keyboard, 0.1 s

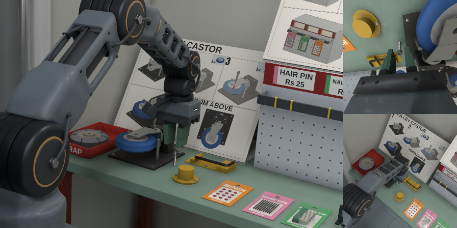R 40 453 1315, 0 100 1, -85 -1 53, 23. Camera 1342, 2 28 96, 100 -6 0

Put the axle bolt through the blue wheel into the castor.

> f3
